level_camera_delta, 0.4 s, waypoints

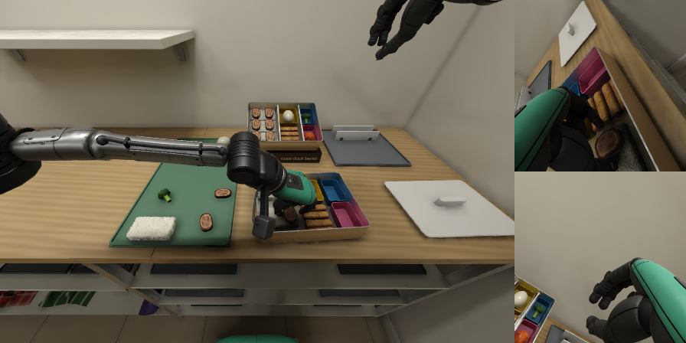R 218 40 375, 0 82 57, 0 -57 82, 14, tips 15 32 124, 24 62 126, 7 62 125, -10 40 66, -21 40 59. L 85 356 246, 0 98 20, -99 2 -10, 25, tips 14 -18 125, 15 -72 125, 6 -43 73, -10 -40 64, -21 -39 58. Base. Head 0 34. Camera 401, 0 67 74, 100 0 0

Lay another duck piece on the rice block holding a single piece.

R500500500500500500501t500499500i500500500m500499501r500500500l500500500 L499488500500499501499t501499500i500498500m500500502r500500501l500500501 B500500500 E500500
